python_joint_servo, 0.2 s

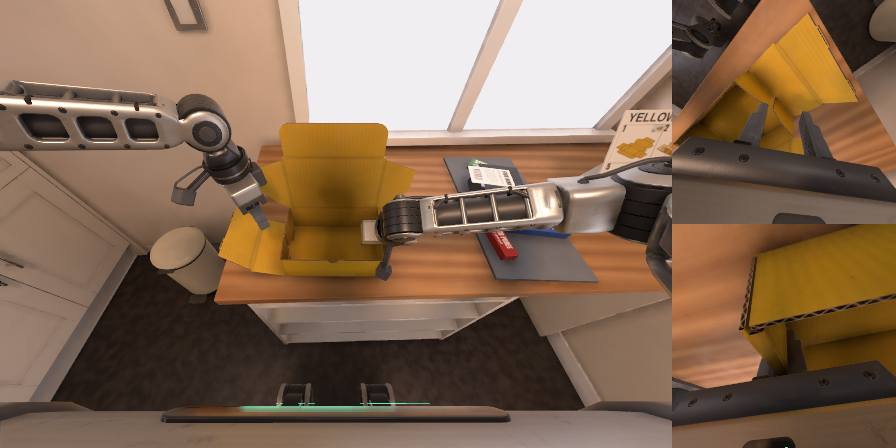R joints 74 35 -107 111 41 -70 92, 435 -111 831, 42 0 -91, 1 100 0, 9. L joints 101 45 -113 109 94 -68 8, 424 167 940, 2 -9 -100, 81 59 -3, 43. Torso joints 442. Base. Head 0 52. Camera 115 0 1308, 62 0 -79, 0 -100 0
right.servo_j([1.293, 0.605, -1.867, 1.945, 0.715, -1.228, 1.603])
right.gripper.move(0.009)
left.servo_j([1.759, 0.781, -1.969, 1.894, 1.638, -1.191, 0.135])
left.gripper.move(0.043)
torso.move(0.442)
base.move(0.000, 0.000, 0.000)
head.move(-0.001, 0.907)

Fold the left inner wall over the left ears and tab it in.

right.servo_j([1.288, 0.602, -1.870, 1.939, 0.710, -1.223, 1.604])
right.gripper.move(0.007)
left.servo_j([1.763, 0.831, -1.968, 1.913, 1.628, -1.184, 0.265])
left.gripper.move(0.038)
